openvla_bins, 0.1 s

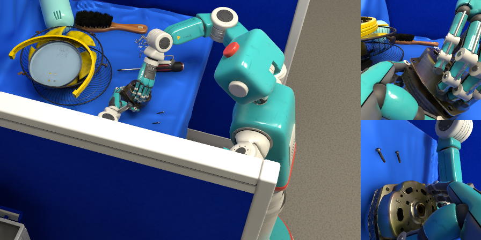R -118 -85 1773, -51 54 67, 7 80 -60, 63, tips 11 -7 81, 14 70 81, 3 69 83, -8 68 80, -18 65 69. L -146 -62 1784, 67 -6 74, 49 79 -37, 63, tips 11 11 80, 14 -74 80, 3 -74 81, -10 -72 80, -19 -67 69. Camera 1457, 4 -58 -81

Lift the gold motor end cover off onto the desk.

128 128 128 128 128 128 206 128 128 128 128 128 128 128 128 128 128 128 128 128 128 128 128 128 128 128 128 128 243 128 128 128 128 128 128 128 128 128 128 128 128 128 128 128
